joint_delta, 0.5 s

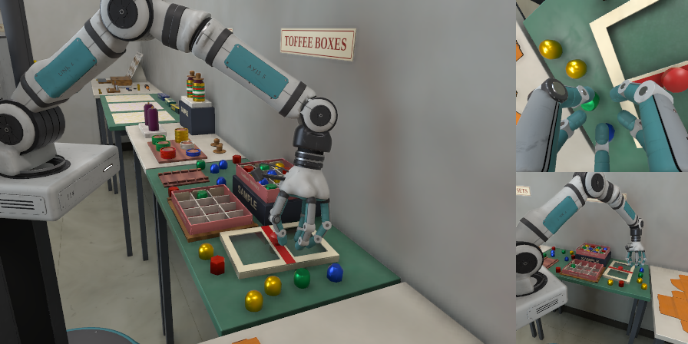R joints 3 43 79 -17 65 -31, 664 -99 81, -12 -26 -96, 80 55 -25, 41, tips 0 -29 146, 27 -8 146, 17 23 146, -17 23 146, -27 -9 146. Torso joints 605. Base. Camera 631 -782 473, -6 94 -34, 100 8 3

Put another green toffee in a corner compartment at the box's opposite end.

R517540454477487479501t500500500i500500500m500500500r500500500l500500500 B500500500
